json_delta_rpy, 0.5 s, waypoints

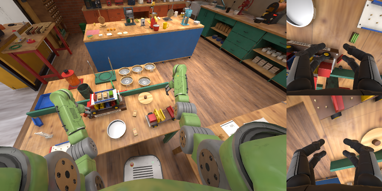R 623 -316 158, 0 0 -100, 8 100 0, 48, tips 19 -32 146, 18 32 147, -18 32 146, -18 -32 147. L 444 393 177, 0 0 -100, -38 93 0, 45, tips 18 30 146, 18 -31 146, -18 -31 147, -18 31 147. Base. Camera 105 -12 840, 60 -5 -80, -9 -100 0

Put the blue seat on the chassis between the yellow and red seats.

{"right": {"position": {"x": 3.0, "y": 3.0, "z": -0.9}, "rotation": {"roll": -0.1, "pitch": 0.1, "yaw": 0.0}, "thumb": {"thumb_x": 0.0, "thumb_y": -0.1, "thumb_z": 0.0}, "index": {"index_x": 0.0, "index_y": -0.3, "index_z": -0.1}, "middle": {"middle_x": 0.0, "middle_y": 0.1, "middle_z": -0.1}, "ring": {"ring_x": 0.0, "ring_y": -0.1, "ring_z": -0.1}}, "left": {"position": {"x": 3.0, "y": 3.0, "z": -2.5}, "rotation": {"roll": -0.2, "pitch": 0.2, "yaw": 0.0}, "thumb": {"thumb_x": 0.0, "thumb_y": 0.1, "thumb_z": 0.0}, "index": {"index_x": 0.0, "index_y": -0.1, "index_z": 0.0}, "middle": {"middle_x": 0.0, "middle_y": -0.1, "middle_z": 0.0}, "ring": {"ring_x": 0.0, "ring_y": 0.1, "ring_z": -0.1}}, "base": {"forward": 55.8, "left": 71.5, "turn_left": 5.4}}
